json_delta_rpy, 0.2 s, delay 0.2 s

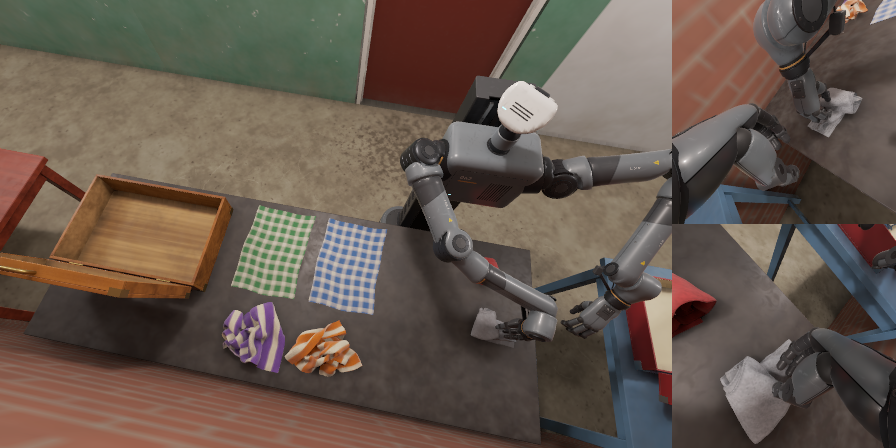R 505 208 815, 5 -45 -89, -11 88 -46, 19, tips 17 32 123, 25 67 124, 6 67 124, -14 63 121. L 457 375 933, 0 0 -100, -86 51 0, 36, tips 17 -21 124, 26 -73 125, 6 -73 124, -15 -73 121. Base. Camera 710 -406 1999, -39 -4 -92, -16 99 3

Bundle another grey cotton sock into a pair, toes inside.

{"right": {"position": {"x": 1.4, "y": 1.1, "z": 11.0}, "rotation": {"roll": 5.1, "pitch": 0.3, "yaw": 0.0}, "grip": 0.27}}
